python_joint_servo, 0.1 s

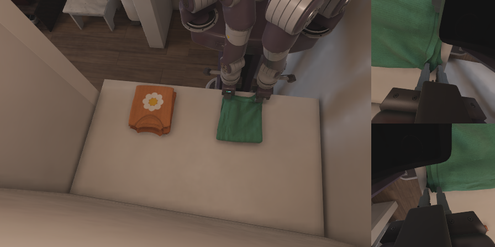R joints -38 5 78 98 -4 -1 -48, 224 -59 45, 0 1 -100, 100 1 0, 20. L joints -36 35 39 124 0 -18 -54, 227 69 45, 0 0 -100, -100 0 0, 20. Torso joints 771. Base. Camera 677 -88 916, -32 -14 -94, -15 98 -9
right.servo_j([-0.668, 0.088, 1.354, 1.712, -0.072, -0.020, -0.839])
right.gripper.move(0.020)
left.servo_j([-0.626, 0.611, 0.675, 2.161, 0.001, -0.305, -0.948])
left.gripper.move(0.020)
torso.move(0.771)
base.move(0.000, 0.000, 0.000)

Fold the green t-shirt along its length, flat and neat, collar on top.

right.servo_j([-0.671, 0.074, 1.317, 1.760, -0.082, -0.016, -0.826])
right.gripper.move(0.023)
left.servo_j([-0.628, 0.578, 0.667, 2.190, 0.000, -0.294, -0.945])
left.gripper.move(0.023)
